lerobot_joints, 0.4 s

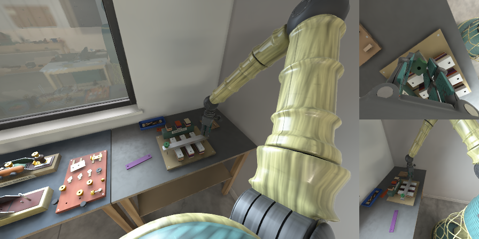R joints 148 44 -14 114 -56 -32 -14, 569 -557 114, 1 0 -100, -45 89 0, 34. Torso joints 776. Base. Camera 121 -48 758, 65 -43 -63, -55 -83 0
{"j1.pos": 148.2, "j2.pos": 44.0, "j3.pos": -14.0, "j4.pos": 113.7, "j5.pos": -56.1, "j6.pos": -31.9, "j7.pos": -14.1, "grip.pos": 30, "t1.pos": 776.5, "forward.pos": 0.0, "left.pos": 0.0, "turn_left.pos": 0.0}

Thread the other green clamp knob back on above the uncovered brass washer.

{"j1.pos": 144.6, "j2.pos": 34.5, "j3.pos": -18.9, "j4.pos": 113.7, "j5.pos": -35.9, "j6.pos": -24.6, "j7.pos": 23.8, "grip.pos": 22, "t1.pos": 775.4, "forward.pos": 0.0, "left.pos": 0.0, "turn_left.pos": 0.0}
